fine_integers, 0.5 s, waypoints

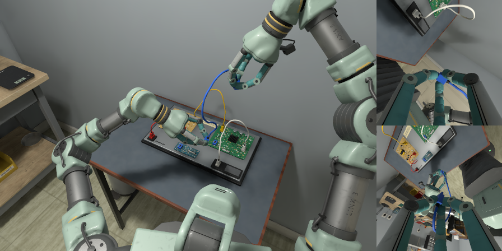R 460 -47 1373, 1 38 -92, -100 1 0, 5, tips 0 -11 147, 6 9 146, -6 8 146. L 461 30 1129, 0 -82 -58, 87 -29 41, 14, tips 0 15 146, 10 -6 144, -15 -9 146. Base. Camera -92 7 1744, 70 9 -71, 14 -99 1
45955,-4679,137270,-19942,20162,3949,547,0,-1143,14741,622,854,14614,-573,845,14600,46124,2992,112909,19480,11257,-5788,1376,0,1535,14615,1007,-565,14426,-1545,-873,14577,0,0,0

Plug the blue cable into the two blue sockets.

45934,-4636,137917,-20110,20085,3989,2773,0,2692,11585,-677,-1854,12966,698,-1869,12967,46058,2647,112214,19396,11214,-5862,40,-100,424,14022,1081,-534,14455,-557,323,13880,16,57,3
